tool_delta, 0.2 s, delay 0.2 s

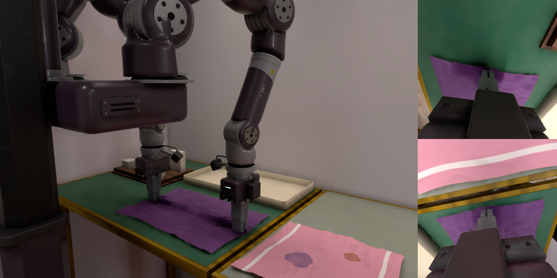R 72 344 697, -1 100 0, -65 -1 -76, 2. L -165 343 888, -1 100 0, 65 0 76, 2. Base. Camera 361, 0 19 98, 100 0 0

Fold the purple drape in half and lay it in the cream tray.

R499490432500500500498 L502510432500500500498 B500500500
